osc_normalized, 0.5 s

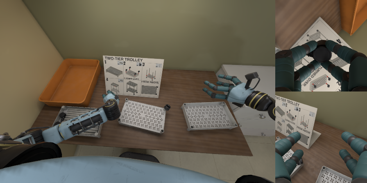R 471 -288 364, 75 52 -41, 57 -82 0, 69, tips 19 -43 131, 19 43 131, -19 43 131, -19 -43 131. L 461 230 152, 69 35 -63, 27 69 68, 11, tips 20 14 129, 19 -14 130, -19 -7 129, -19 7 128. Base. Head 8 56. Camera 122 9 749, 55 8 -83, 14 -99 0

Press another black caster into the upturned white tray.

[0.000, -0.002, 0.000, 0.000, 0.000, 0.000, -0.24, 0.000, 0.000, 0.000, 0.000, 0.000, 0.000, 0.000, 0.000, 0.000, 0.000, 0.000, 0.000, 0.130, -0.351, -0.071, 0.349, -0.170, -0.383, 1.00, 0.000, 0.000, 0.000, 0.000, 0.000, 0.000, 0.000, 0.000, 0.000, 0.000, 0.001, 0.008, 0.000, 0.000, 0.000, 0.000, 0.000]
